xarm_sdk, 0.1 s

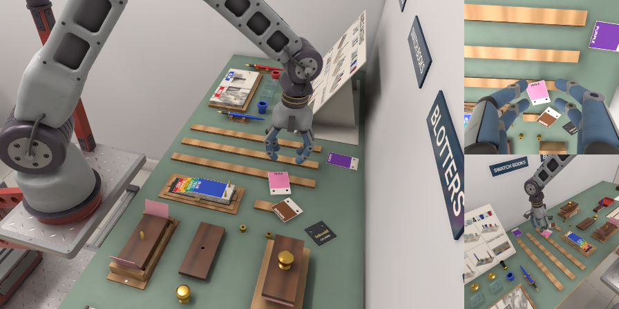R 785 254 932, 0 0 -100, 100 8 0, 42, tips 18 -29 147, 18 29 147, -18 29 146, -18 -29 147. Base. Camera 845 -432 1498, -22 73 -65, 96 29 0
arm.set_servo_cartesian([784.9, 253.5, 932.4, 179.9, 0.0, 94.4])
arm.set_gripper_position(283)
arm.move_thumb(18.4, -29.1, 146.6)
arm.move_index(18.4, 29.0, 146.9)
arm.move_middle(-18.4, 29.4, 146.5)
arm.move_ring(-18.4, -29.3, 146.6)
base.move(0.0, 0.0, 0.0)

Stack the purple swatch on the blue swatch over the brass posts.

arm.set_servo_cartesian([828.9, 287.8, 928.4, 179.5, 0.0, 120.9])
arm.move_thumb(18.4, -28.4, 146.3)
arm.move_index(18.4, 28.8, 147.0)
arm.move_middle(-18.4, 29.7, 146.5)
arm.move_ring(-18.4, -29.0, 146.6)
